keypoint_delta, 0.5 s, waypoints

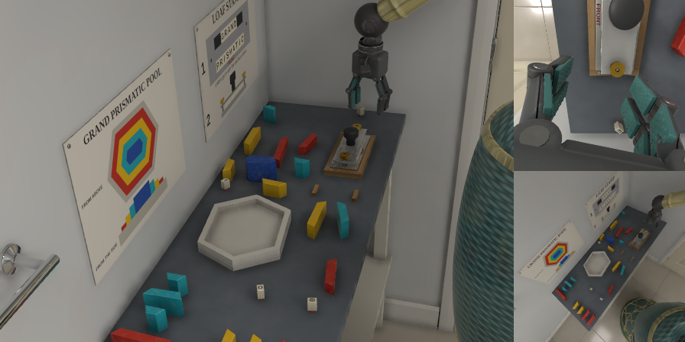R 256 816 1642, 0 100 1, -82 0 57, 71. Base. Camera 1791, -3 52 85, 100 5 0

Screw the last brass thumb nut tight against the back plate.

R520403494497499501504500497 B500500501
